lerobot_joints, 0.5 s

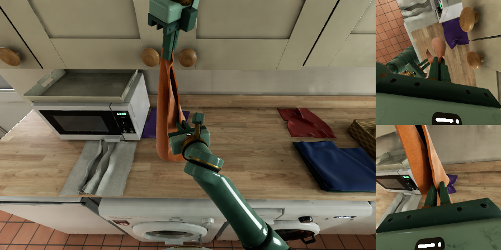R joints 11 -1 -43 117 -7 -70 48, 466 23 1227, 91 28 -29, 29 -96 0, 9. L joints 131 0 -119 63 158 -112 147, 505 50 1447, 17 24 -96, 85 -52 3, 3. Torso joints 566. Base. Head 0 46. Camera 97 0 1606, 70 0 -72, 0 -100 0
{"right_j1.pos": 11.1, "right_j2.pos": -1.0, "right_j3.pos": -43.0, "right_j4.pos": 117.4, "right_j5.pos": -6.7, "right_j6.pos": -70.4, "right_j7.pos": 47.7, "right_grip.pos": 8, "left_j1.pos": 130.6, "left_j2.pos": -0.5, "left_j3.pos": -119.2, "left_j4.pos": 62.7, "left_j5.pos": 158.5, "left_j6.pos": -112.4, "left_j7.pos": 147.0, "left_grip.pos": 3, "t1.pos": 566.2, "forward.pos": 0.0, "left.pos": 0.0, "turn_left.pos": 0.0, "pan.pos": 0.1, "tilt.pos": 45.8}

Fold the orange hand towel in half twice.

{"right_j1.pos": 11.1, "right_j2.pos": -1.1, "right_j3.pos": -43.1, "right_j4.pos": 117.3, "right_j5.pos": -6.7, "right_j6.pos": -70.5, "right_j7.pos": 47.6, "right_grip.pos": 4, "left_j1.pos": 130.7, "left_j2.pos": -0.5, "left_j3.pos": -119.3, "left_j4.pos": 62.7, "left_j5.pos": 158.5, "left_j6.pos": -112.4, "left_j7.pos": 147.1, "left_grip.pos": 0, "t1.pos": 566.2, "forward.pos": 0.0, "left.pos": 0.0, "turn_left.pos": 0.0, "pan.pos": 0.1, "tilt.pos": 45.8}
